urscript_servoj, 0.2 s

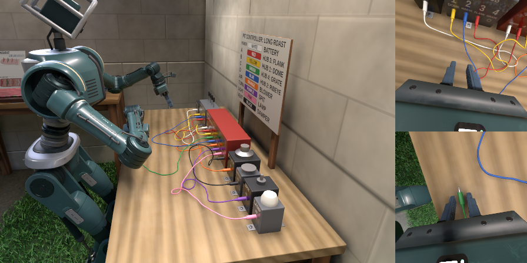R joints 52 21 -87 121 49 -74 12, 277 61 15, 4 41 -91, 100 -9 0, 26. L joints 27 56 -20 123 53 -96 38, 450 307 131, 41 -1 -91, -1 -100 1, 26. Torso joints 400. Base. Camera 344 -1102 579, 17 90 -40, 98 -18 1
servoj([0.9121, 0.3686, -1.5176, 2.1084, 0.8581, -1.2988, 0.2052]) # right
rq_move(195) # right
servoj([0.4662, 0.9713, -0.3506, 2.1475, 0.9240, -1.6682, 0.6568]) # left
rq_move(196) # left
set_torso([0.400])
set_base([0.000, 0.000, 0.0000])

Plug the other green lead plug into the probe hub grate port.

rq_move(255) # right
